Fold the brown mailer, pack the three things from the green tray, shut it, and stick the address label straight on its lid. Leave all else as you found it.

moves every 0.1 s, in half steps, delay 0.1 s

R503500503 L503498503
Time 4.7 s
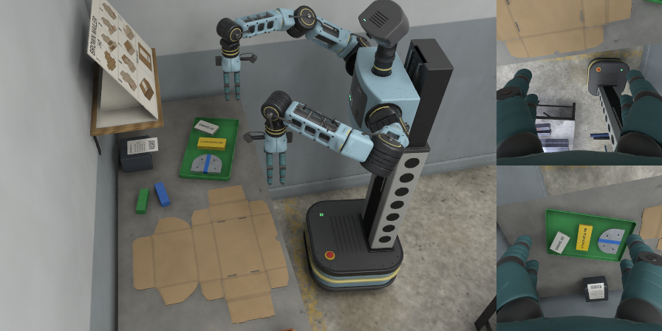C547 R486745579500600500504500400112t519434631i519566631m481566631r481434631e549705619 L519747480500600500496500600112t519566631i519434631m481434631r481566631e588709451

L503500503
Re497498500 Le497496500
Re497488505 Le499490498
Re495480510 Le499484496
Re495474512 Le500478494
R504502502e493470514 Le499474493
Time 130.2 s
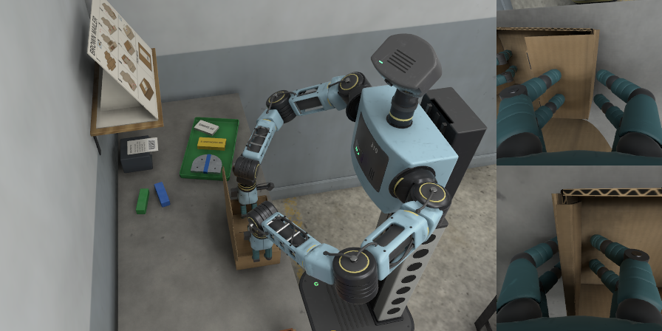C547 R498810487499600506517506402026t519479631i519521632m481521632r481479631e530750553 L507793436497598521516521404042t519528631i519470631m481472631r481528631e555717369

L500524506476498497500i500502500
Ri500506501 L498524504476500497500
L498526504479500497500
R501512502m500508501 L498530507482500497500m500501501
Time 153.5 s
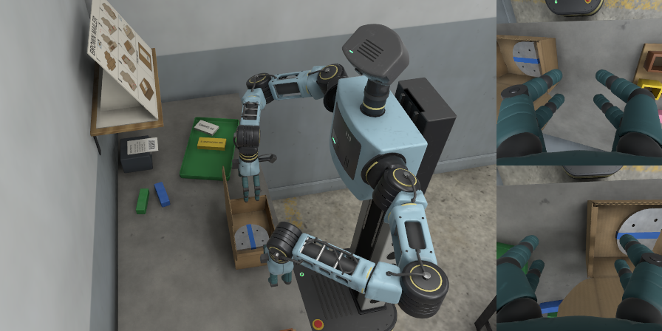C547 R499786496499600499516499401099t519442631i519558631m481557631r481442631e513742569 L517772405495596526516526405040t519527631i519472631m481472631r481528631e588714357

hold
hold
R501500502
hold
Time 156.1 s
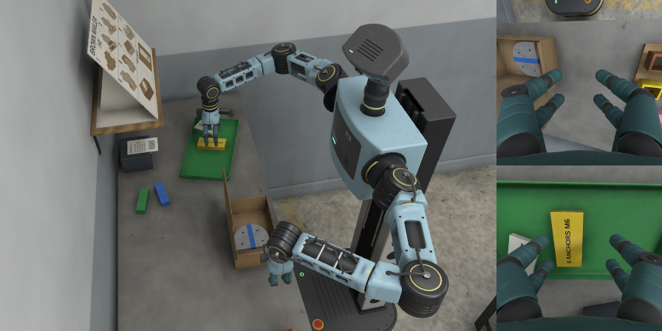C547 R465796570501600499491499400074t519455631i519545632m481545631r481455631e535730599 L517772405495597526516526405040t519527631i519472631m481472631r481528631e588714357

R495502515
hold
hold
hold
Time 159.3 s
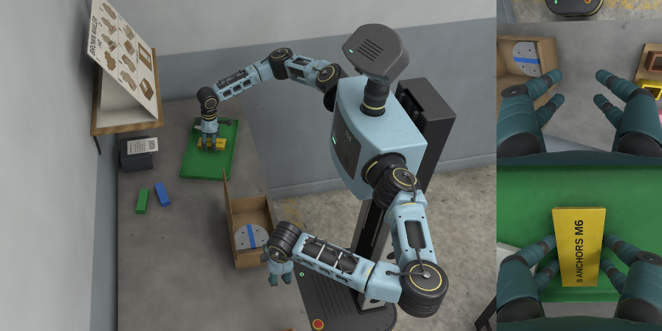C547 R463810573500600500489500401052t519468631i519537632m481535631r481467631e533734596 L517772405495597526516526405040t519527631i519472631m481472631r481528631e588714357

Rt500499500i500495500m500495500r500505500
Ri500495500m500500499r500499500
Rt500501500i500499500m500499500r500501500
Rt500505499i500494499m500493499r500507499
Rt500509498i500489497m500488498r500513497
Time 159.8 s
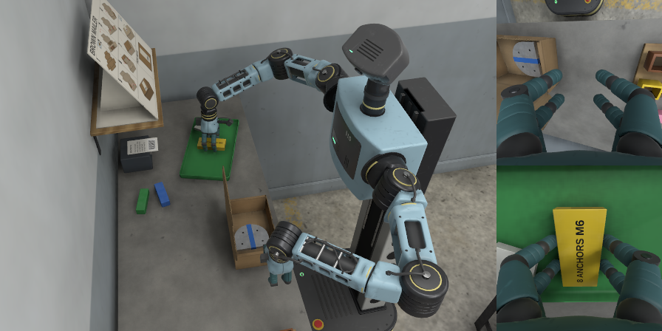C547 R463810573500600500489500401049t519468631i519534632m481534631r481468631e533734596 L517772405495597526516526405040t519527631i519472631m481472631r481528631e588714357

Rt500510498i500486497m500485497r500515497
R503494500
R502486499
R502472499
R502458499
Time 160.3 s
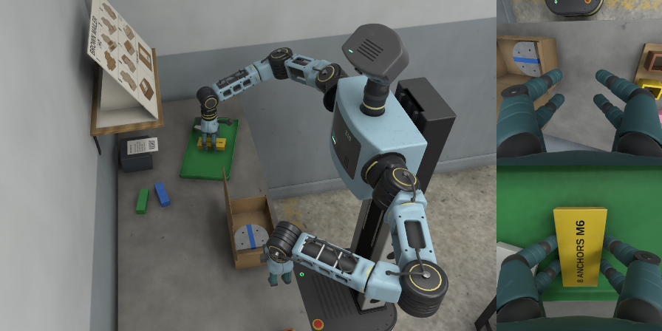C547 R463809573500600500489500401047t519470631i519533631m481533631r481470631e533733597 L517772405495597526516526405040t519527631i519472631m481472631r481528631e588714357

R503442500
R503428500
R503432500
hold
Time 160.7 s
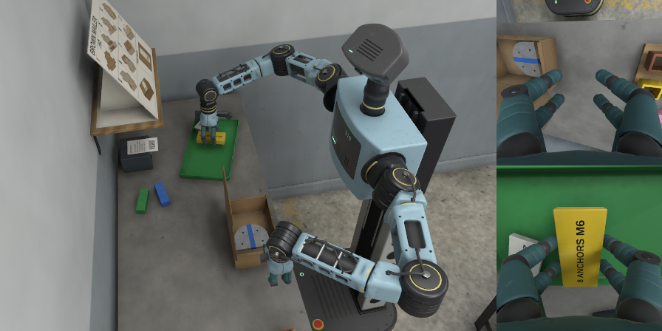C547 R463800573500600500489500401047t519470631i519533631m481533631r481470631e534731598 L517772405495597526516526405040t519527631i519472631m481472631r481528631e588714357

R503478500
hold
hold
hold
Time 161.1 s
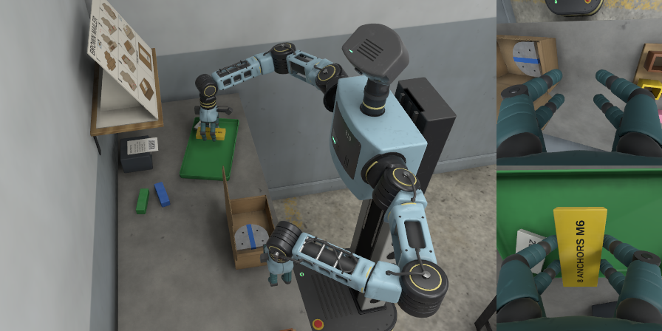C547 R463796573500600500489500401047t519470631i519533631m481533631r481470631e535730599 L517772405495597526516526405040t519527631i519472631m481472631r481528631e588714357

R519490460500494500500
R537482421500490500500
R551474388500488500500
R558472377500488500500
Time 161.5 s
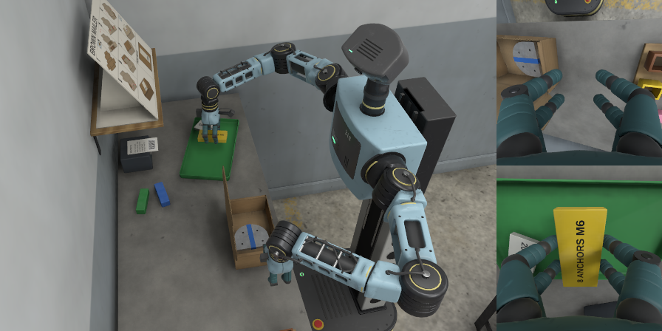C547 R467794564500600500493500400047t519470631i519533631m481533631r481470631e535730599 L517772405495597526516526405040t519527631i519472631m481472631r481528631e588714357

R558472374500486500500
R558472374499486498500
R559472376499486498500e467512473
R559472376499486498500
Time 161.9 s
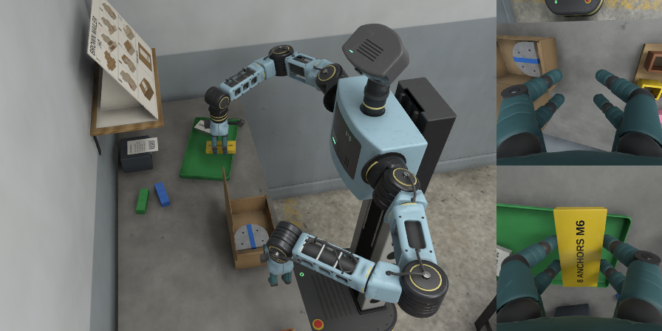C547 R475790545500600500500500400047t519470631i519533631m481533631r481470631e533731597 L517772405495597526516526405040t519527631i519472631m481472631r481528631e588714357

R562476376499486498500
R564480377499486498500
R566484378499486498500
R569490381498488501500
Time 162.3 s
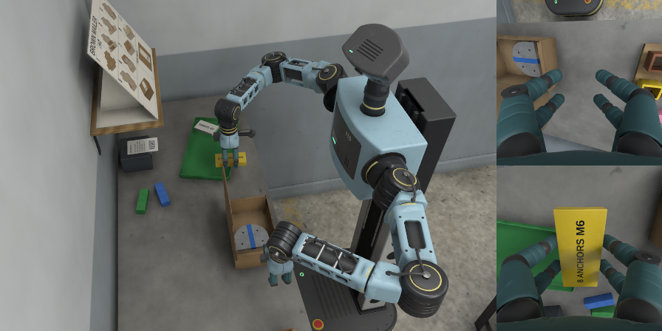C547 R485787525500600500508500400047t519470631i519533631m481533631r481470631e526734591 L517772405495597526516526405040t519527631i519472631m481472631r481528631e588714357

R572494381498488501500
R569496381498488501500
R556498378e448528405
R541498373499494498500e449524391
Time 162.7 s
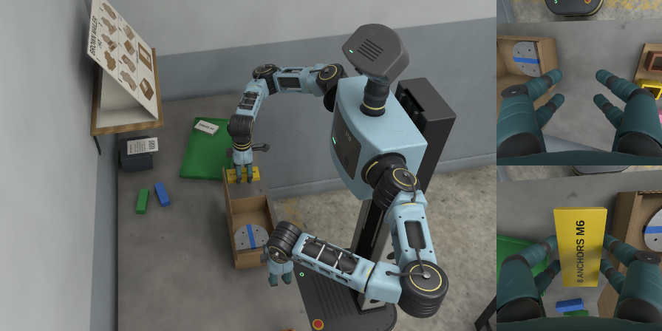C547 R496786505500600500515500401047t519470631i519533631m481533631r481470631e518740580 L517772405495597526516526405040t519527631i519472631m481472631r481528631e588714357

R527500369e453520380
R518502367e460516373
R513506368
R509512372
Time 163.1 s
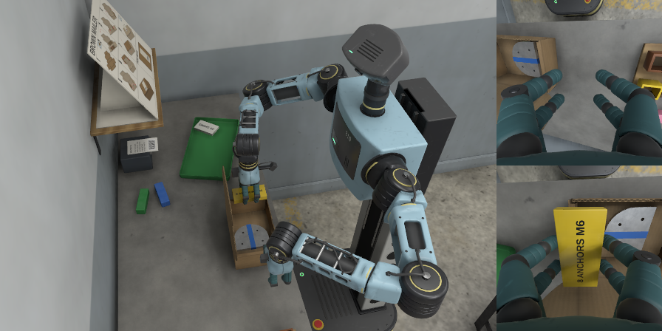C547 R500787483501600501516501401047t519470631i519533631m481533631r481470631e510743561 L517772405495597526516526405040t519527631i519472631m481472631r481528631e588714357

R506528384
R502546404
R501564433
R500574463
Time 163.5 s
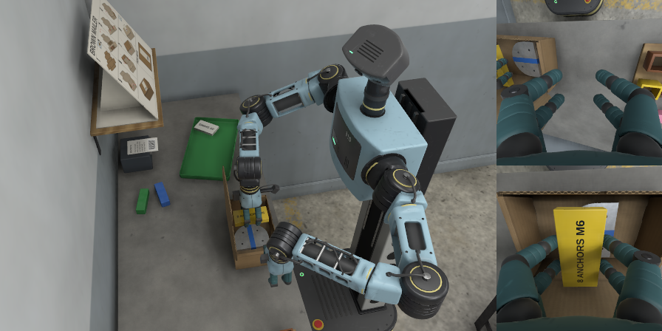C547 R501792464501600501516501401047t519470631i519533631m481533631r481470631e508745541 L517772405495597526516526405040t519527631i519472631m481472631r481528631e588714357

R501574486
R500566497
R500552503
R500538503
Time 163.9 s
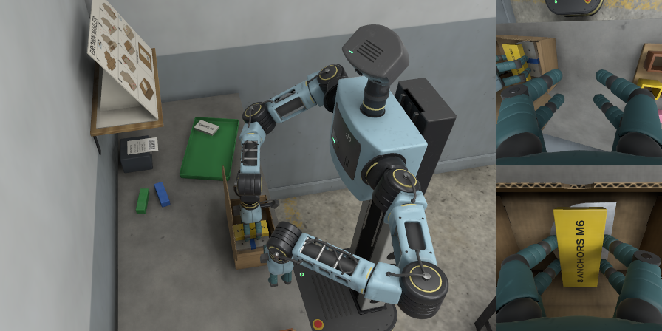C547 R501804461500600500516500401047t519470631i519533631m481533631r481470631e510749537 L517772405495597526516526405040t519527631i519472631m481472631r481528631e588714357

R500524503
hold
hold
hold
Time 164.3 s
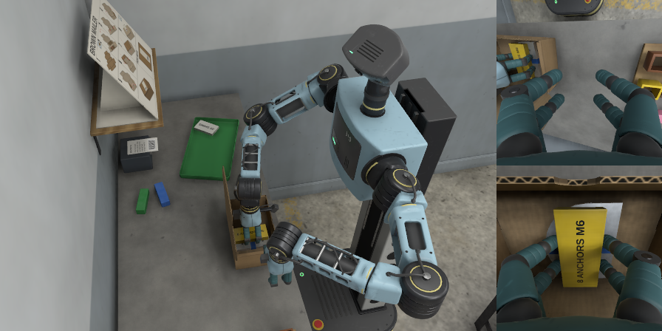C547 R500808461500600500516500401047t519470631i519533631m481532631r481470631e511751537 L517772405495596526516526405040t519527631i519472631m481472631r481528631e588714357

Rt500504499i500493499m500493499r500507499
R501498504t500499500i500499500m500499500r500499500
R501496504t500498500i500502500m500502500r500498500
R503488503t500496500i500504500m500504500r500496500
R503468503t500490500i500510500m500510500r500490500
R501444504t500490500r500490500
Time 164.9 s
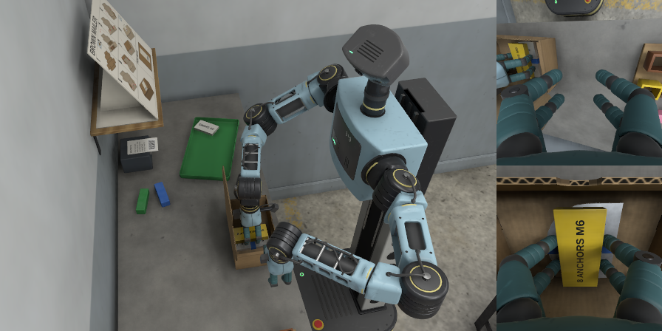C547 R500807461500600500516500401053t519466631i519536631m481536631r481466631e511751537 L517772405495596526516526405040t519527631i519472631m481472631r481528631e588715357

R500420513t500493500i500505500m500505500r500493500
R501406526t500498500
R503412556
R502430588e490472577
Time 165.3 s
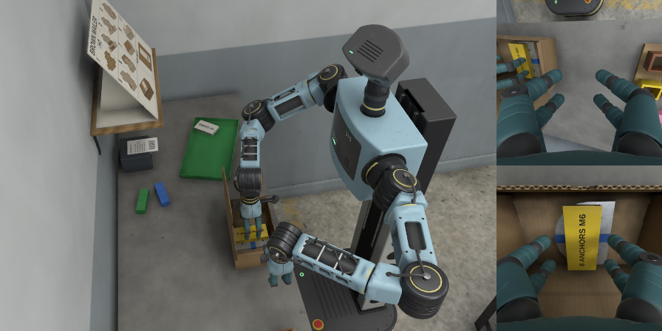C547 R500794463500600500516500401068t519458631i519542631m481542631r481458631e508746540 L517772405495596526516526405040t519527631i519472631m481472631r481528631e588714357

R499454619
R496474637
R494488644
R489494644502502499500
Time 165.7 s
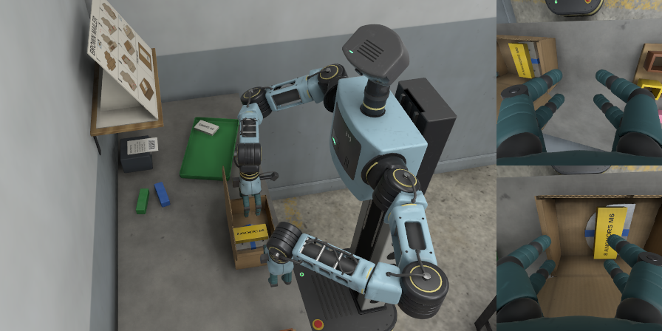C547 R500787481500600499516499401068t519458631i519542631m481542631r481458631e510743560 L517772405495596526516526405040t519527631i519472631m481472631r481528631e588714357

R476496641502508499500
R464498639502514499500
R448500634502520499500
R439502631503524500500
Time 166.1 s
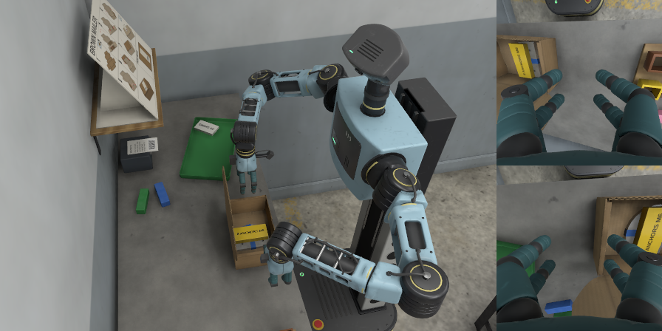C547 R497786501500600499513499401068t519458631i519542631m481542631r481458631e516741576 L517772405495596526516526405040t519527631i519472631m481472631r481528631e588714357

R435502630503528500500
R436506631503528500500
R440510633501528502500
R444512635501526502500
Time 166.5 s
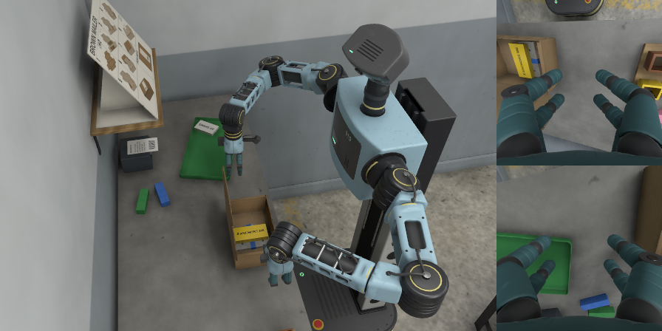C547 R486787523501600499498499400068t519458631i519542631m481542631r481458631e525736589 L517772405495596526516526405040t519527631i519472631m481472631r481528631e588714357

R450516635501526502500
R453516635501526502500
R454518637501526502500
R454518637501524502500
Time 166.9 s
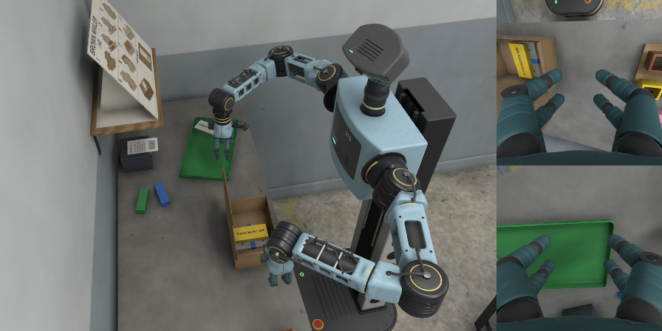C547 R477789545500600499483499401068t519458631i519542631m481542631r481458631e533731597 L517772405495596526516526405040t519527631i519472631m481472631r481528631e588714357

R454518637501524502500
R454518637501524502500
R454518637501526502500
R455518636503526500500e496494498
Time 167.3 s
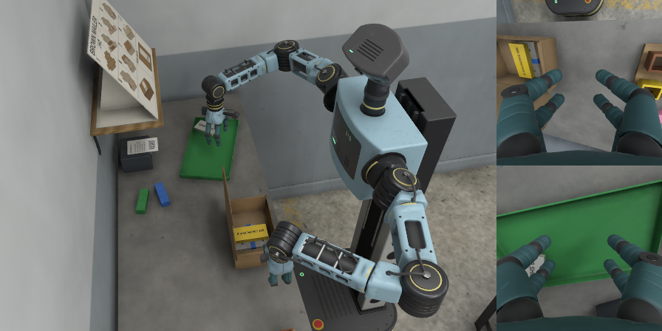C547 R468793570500600499468499405068t519458631i519542631m481542631r481458631e538728601 L517772405495596526516526405040t519527631i519472631m481472631r481528631e588714357

R454518634503526500500
R456516627501524502500
R470512591501516502500
hold
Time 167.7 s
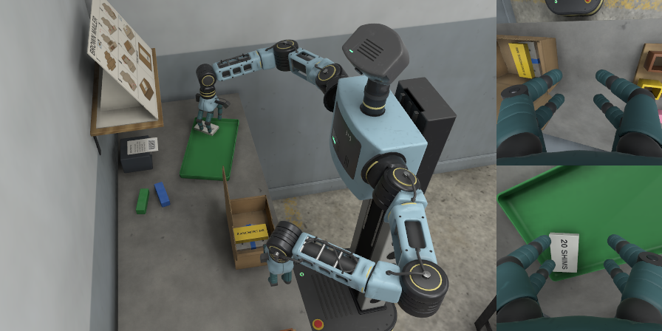C547 R461795590500600499456500410068t519458631i519542631m481542631r481458631e536728600 L517772405495597526516526405040t519527631i519472631m481472631r481528631e588714357

hold
hold
hold
hold
